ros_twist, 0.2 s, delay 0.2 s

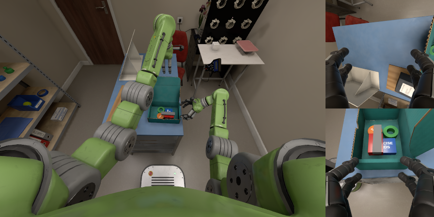R 504 -145 917, 3 71 -71, 100 -5 0, 80, tips 18 -48 147, 18 48 147, -18 47 146, -18 -48 147. L 730 -34 1152, 40 -11 -91, -91 8 -41, 120, tips 19 68 146, 18 -68 147, -18 -68 146, -18 68 147. Base. Head 0 57. Camera 105 -3 1577, 54 0 -84, 0 -100 0

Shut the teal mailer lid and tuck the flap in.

right_twist: {linear: {x: 0.004, y: 0.003, z: -0.028}, angular: {x: 0.00, y: 0.00, z: 0.00}}
right_gripper: {position: 0.079}
right_thumb: {thumb_x: 0.000, thumb_y: 0.000, thumb_z: 0.000}
right_index: {index_x: 0.000, index_y: 0.000, index_z: 0.000}
right_middle: {middle_x: 0.000, middle_y: 0.000, middle_z: 0.000}
right_ring: {ring_x: 0.000, ring_y: 0.000, ring_z: 0.000}
left_twist: {linear: {x: 0.004, y: 0.005, z: -0.008}, angular: {x: -0.03, y: 0.00, z: 0.04}}
left_gripper: {position: 0.120}
left_thumb: {thumb_x: 0.000, thumb_y: 0.000, thumb_z: 0.000}
left_index: {index_x: 0.000, index_y: 0.000, index_z: 0.000}
left_middle: {middle_x: 0.000, middle_y: 0.000, middle_z: 0.000}
left_ring: {ring_x: 0.000, ring_y: 0.000, ring_z: 0.000}
cmd_vel: {linear: {x: 0.000, y: 0.000}, angular: {z: 0.00}}
head: {pan: 0.00, tilt: 0.00}
